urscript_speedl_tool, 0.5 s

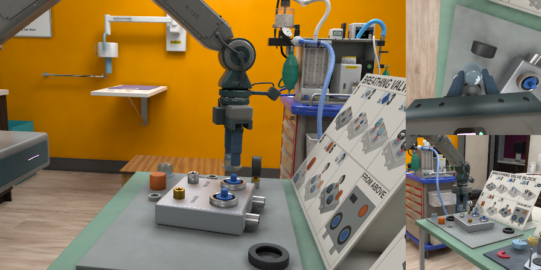R 71 217 835, 0 100 0, 23 0 -97, 35. Base. Camera 290, 1 20 98, 100 -3 0

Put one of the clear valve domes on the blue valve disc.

speedl(in_tool([-0.053, 0.174, -0.075, 0.00, 0.01, -0.05]), a=5)
rq_move(197)
set_base([0.000, 0.000, 0.000])
